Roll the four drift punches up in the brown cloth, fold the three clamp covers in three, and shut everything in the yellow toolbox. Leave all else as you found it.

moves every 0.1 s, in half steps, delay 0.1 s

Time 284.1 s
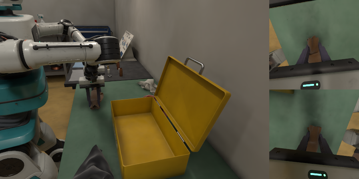C528 R445630439500600500403500475038e479534378 L438630481500600500597500525036e385534526

R500504500500498500490 L498504500500500502490
R500504500500500502490 L498504500500500500490
hold
L500504500500498500490
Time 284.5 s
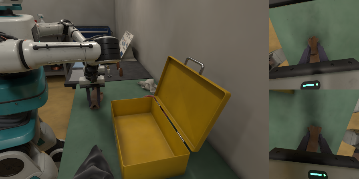C528 R446630439500600500403500475036e479534378 L438630481500600500597500524027e385534526

R498504500500500500490 L500504500500498500490
R498504500500500500490 L502504502500500500490
R498504500498498500490 L502504502500500500490
R498504500498498502490 L502504502500498500490
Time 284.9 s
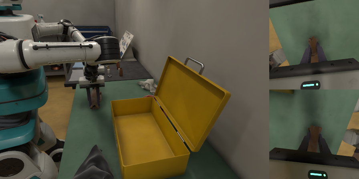C528 R445630439500600500403500475027e479534378 L438630481500600500597500524020e385534526

R500504500500500502490 L502504502500498500490
R500504500500500500490 L502504500500498500490
R498504498500500500490
R498504498500500500490
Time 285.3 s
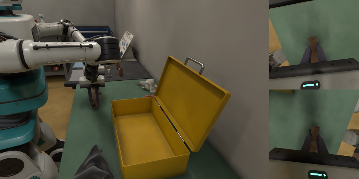C528 R446630439500600500403500475021e479534378 L438630481500600500597500524020e385534526

R498504500500498502490
hold
hold
R498504500500500500500
hold
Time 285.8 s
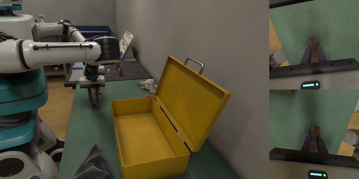C528 R446630439500600500403500475021e479534377 L438630481500600500597500524020e385534526

hold
hold
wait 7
R498500498 L502500502
R498498498 L502498502
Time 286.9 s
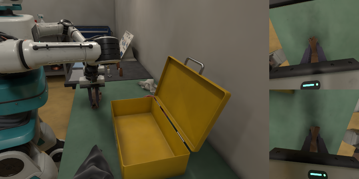C528 R446630439500600500403500475021e479534377 L438630481500600500597500524020e385534526

R498494500 L502492502
R498488500 L502486502
R498484500 L504484501
R498482500 L504482501
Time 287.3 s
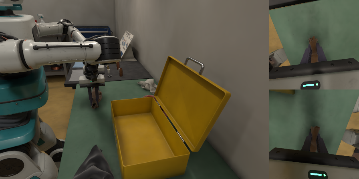C528 R446628439500600500403500475020e479534377 L437629481500600500597500524020e385533527

R498482500 L502480500
R498482500 L502480500
R498482500 L504482501
R500484500 L504484501
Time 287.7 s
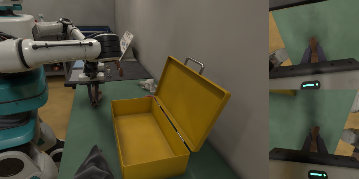C528 R445625439500600500403500475020e480532377 L438625481500600500597500524020e384532527

R498488500 L502486500
R498492500 L502488500
R498494500
hold
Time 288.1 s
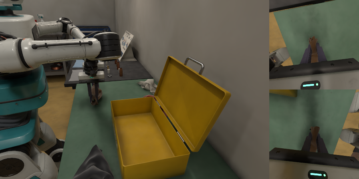C528 R446623439500600500403500475020e480531376 L437623481500600500597500524020e384531527

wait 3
B500500499
B500500496
B500500493
B500500491
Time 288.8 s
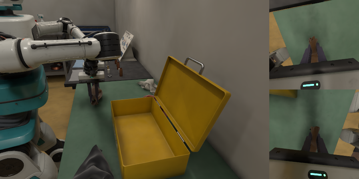C528 R446623438500600500403500476020e480530376 L438623481500600500597500523020e384531527

B500500490
B500500488
B500500486
B500500485
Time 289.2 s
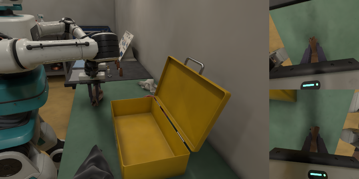C528 R447623435500600500402500480020e479530372 L441623478500600500598500519020e388531526

B500500484
B500500483
B500500484
B500500485
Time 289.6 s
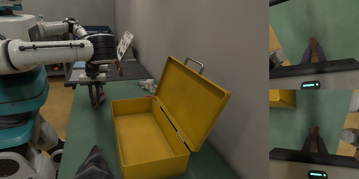C528 R449623431500600500401500485020e477530367 L445623474500600500599500514020e395531525

B500500485
B500500486
B500500489
B500500491
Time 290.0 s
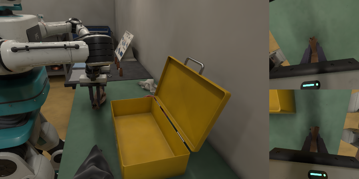C528 R451623428500600500401500489020e476530362 L449623471500600500599500510020e401531524

B500500493
B500500495
hold
B500500498
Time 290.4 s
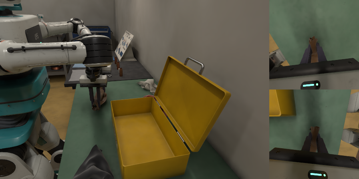C528 R451623426500600500400500491020e475530359 L450623469500600500600500508020e404531523

B500500497
B500500495
B500500492
B500500489
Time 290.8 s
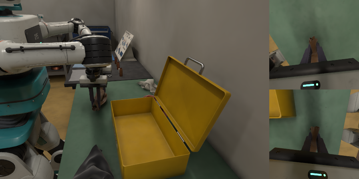C528 R452623425500600500400500492020e475530358 L451623468500600500600500507020e405531523

B500500488
B500500486
B500500485
B500500484
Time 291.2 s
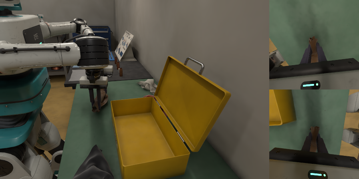C528 R453623422500600500400500496020e473530354 L454623465500600500600500503020e410531521

B500500484
B500500484
B500500484
B500500485
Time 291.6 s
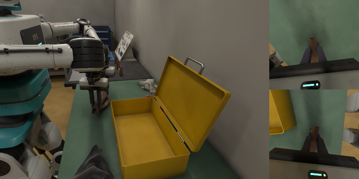C528 R454623418500600500400500501020e471530349 L457623461500600500600500498020e416531519

B500500487
B500500489
B500500491
B500500493
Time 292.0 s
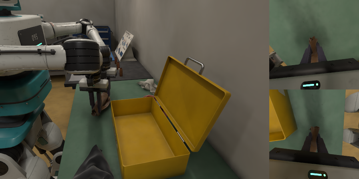C528 R455623414500600500400500505020e469530345 L460623457500600500600500494020e421531517

B500500495
hold
B500500498
B500500496
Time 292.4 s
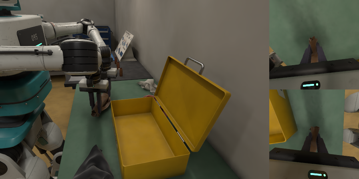C528 R455623413500600500400500506020e468530343 L460623456500600500600500493020e423531516

B500500494
B500500491
B500500488
B500500486
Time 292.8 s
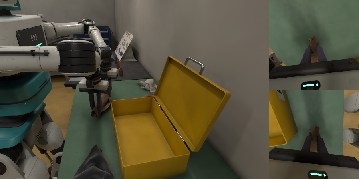C528 R455623411500600500400500509020e467530342 L462623454500600500600500491020e425531515

B500500485
B500500485
B500500485
B500500484
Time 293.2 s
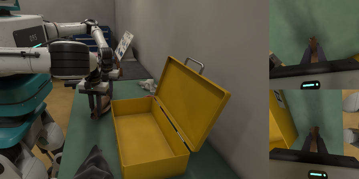C528 R456623407500600500401500513020e465530337 L464623450500600500599500486020e431531513

B500500485
B500500487
B500500489
B500500491
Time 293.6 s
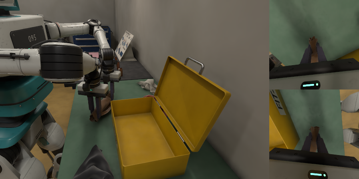C528 R456623403500600500402500518020e462530333 L467623445500600500598500482020e436531510

B500500493
hold
hold
hold
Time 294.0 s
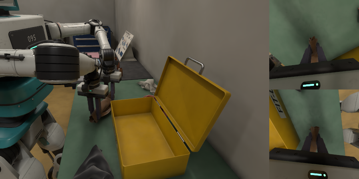C528 R456623402500600500402500519020e461530331 L468623444500600500598500480020e438531508

R500500500500500500500 L500500500500500500500
hold
hold
hold
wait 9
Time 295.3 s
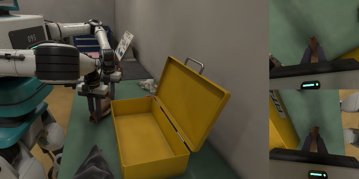C528 R457623402500600500402500519020e461531331 L468623444500600500598500479020e438531508

hold
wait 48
R496492499 L498492500
R494484499 L496484499
R494476499 L494476499
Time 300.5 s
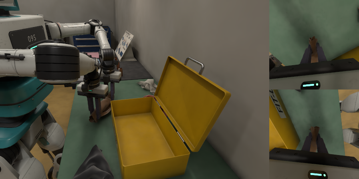C528 R456622402500600500402500519020e461530331 L467622444500600500598500479020e438531508

R492470497 L492470499
R492464497500498500500 L492462497500496500500
R494458497500496500500 L492456497
R496452497500496500500 L494450499500496500500
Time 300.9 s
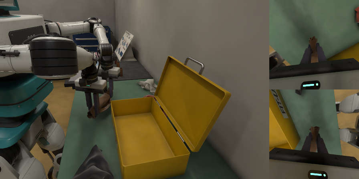C528 R455615401500600500402500519020e460527329 L466615443500600500598500480020e437528509

R498446498500496500500 L494448499500494500500
R503444496500494500500 L496444497500494500500
R507440493500494500500e492462489 L499440496500492500500
R514436488500492498500 L505432491500490498500e499466492
